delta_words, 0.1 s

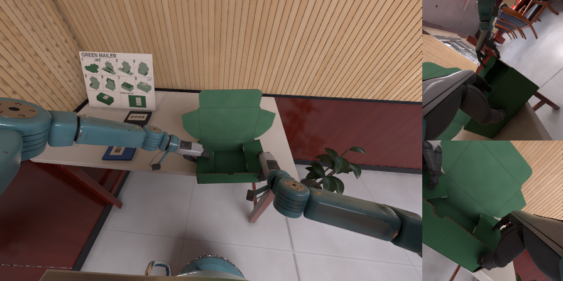R 183 507 309, 2 93 37, 6 -37 93, 45, tips 15 9 124, 15 93 125, 6 45 64. L -39 527 359, 31 93 19, -95 31 3, 26, tips 15 -20 124, 15 -77 125, 6 -46 68. Base. Head 3 49. Camera 1358, 0 75 66, 100 0 0

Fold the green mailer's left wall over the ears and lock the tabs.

R right 2 down 11 tipnear 2 close 15t501504500i501487501m500500500 L left 5 down 12 tipnear 1 tipleft 1 close 16t500496499i501506499m500502503 E500500
